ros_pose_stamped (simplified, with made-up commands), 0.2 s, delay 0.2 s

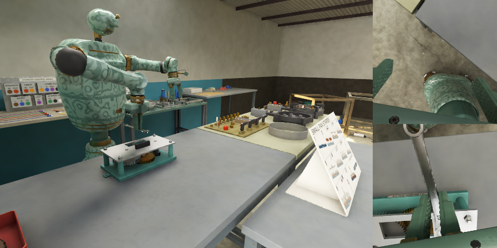R 366 -190 126, -5 2 -100, 36 93 0, 12. L 434 229 220, 20 -1 -98, -8 -100 0, 110. Base. Camera 821 -1039 399, -24 93 -26, 97 25 1
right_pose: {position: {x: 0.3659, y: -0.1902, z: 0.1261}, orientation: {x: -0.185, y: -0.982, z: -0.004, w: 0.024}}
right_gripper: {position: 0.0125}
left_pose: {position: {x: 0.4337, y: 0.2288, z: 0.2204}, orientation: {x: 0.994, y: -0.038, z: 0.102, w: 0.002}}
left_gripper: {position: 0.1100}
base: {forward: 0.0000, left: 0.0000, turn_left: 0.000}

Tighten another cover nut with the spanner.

right_pose: {position: {x: 0.3651, y: -0.1679, z: 0.1144}, orientation: {x: -0.194, y: -0.981, z: -0.004, w: 0.024}}
right_gripper: {position: 0.0004}
left_pose: {position: {x: 0.4336, y: 0.2287, z: 0.2205}, orientation: {x: 0.994, y: -0.038, z: 0.102, w: 0.002}}
